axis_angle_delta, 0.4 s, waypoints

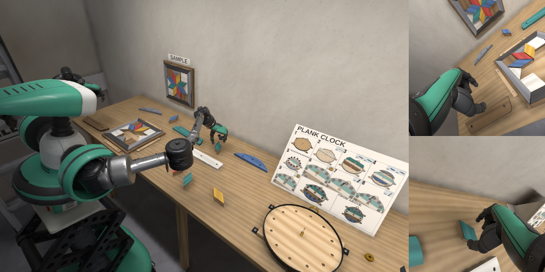R 705 -285 62, 0 -1 -100, 82 -57 0, 32, tips 15 14 124, 15 79 126, 6 43 74, -10 40 66, -22 39 60. L 403 415 186, 1 0 -100, -100 0 -1, 28, tips 15 -17 124, 15 -77 126, 6 -43 74, -10 -40 66, -22 -39 59. Base. Camera -97 -832 764, 64 52 -57, 64 -77 2

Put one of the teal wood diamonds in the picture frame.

right position: -0.1 0.3 -2.7; gripper: 3.2; thumb: 0.0 0.1 0.0; index: 0.0 -0.1 0.0; middle: 0.0 0.0 0.0; ring: 0.0 0.0 0.0; little: 0.0 0.0 0.0
left position: 0.0 0.0 0.0; gripper: 2.9; thumb: 0.0 -0.1 0.0; middle: 0.0 0.0 0.0; ring: 0.0 0.0 0.0; little: 0.0 0.0 0.0
base: 0.0 0.0 0.0
